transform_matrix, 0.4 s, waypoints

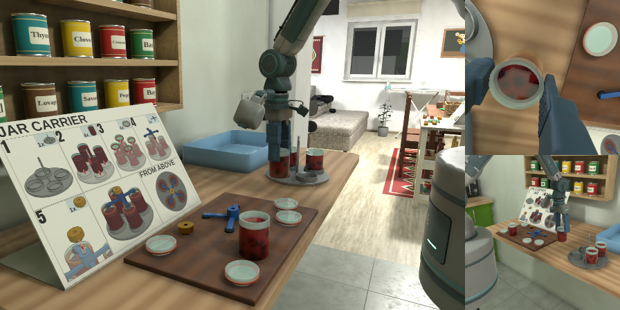R 518 -223 118, 0 1 -100, 27 96 1, 58. Base. Camera 346 700 361, 29 -92 -25, -95 -30 0
matrix: -0.963 0.268 -0.004 0.518 0.268 0.963 0.008 -0.223 0.006 0.007 -1.000 0.118; gripper: 0.058
base: 0.000 0.000 0.000

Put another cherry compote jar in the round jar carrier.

matrix: -0.963 0.268 -0.003 0.534 0.268 0.963 -0.002 -0.324 0.003 -0.002 -1.000 0.117; gripper: 0.044
